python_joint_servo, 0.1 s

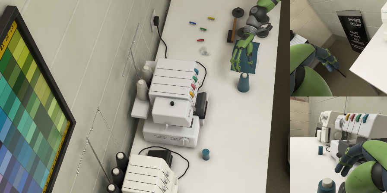R joints -33 -69 -105 130 -2 21 -83, 268 -528 114, 45 39 -80, 89 -23 39, 77, tips 15 -4 144, 23 88 144, 6 88 144. L joints -36 31 -4 85 -44 49 52, 659 -18 470, 0 0 -100, -100 0 0, 118, tips 15 27 141, 23 -110 144, 6 -110 144. Torso joints 508. Camera 1363 95 1751, -35 -45 -82, -65 75 -13
right.servo_j([-0.578, -1.211, -1.834, 2.267, -0.037, 0.359, -1.445])
right.gripper.move(0.077)
right.move_thumb(0.015, -0.004, 0.144)
right.move_index(0.023, 0.088, 0.144)
right.move_middle(0.006, 0.088, 0.144)
left.servo_j([-0.633, 0.537, -0.072, 1.482, -0.774, 0.856, 0.905])
left.gripper.move(0.118)
left.move_thumb(0.015, 0.027, 0.141)
left.move_index(0.023, -0.110, 0.144)
left.move_middle(0.006, -0.110, 0.144)
torso.move(0.508)

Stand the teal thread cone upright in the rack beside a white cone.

right.servo_j([-0.603, -1.222, -1.849, 2.263, -0.042, 0.337, -1.447])
right.move_thumb(0.015, -0.005, 0.144)
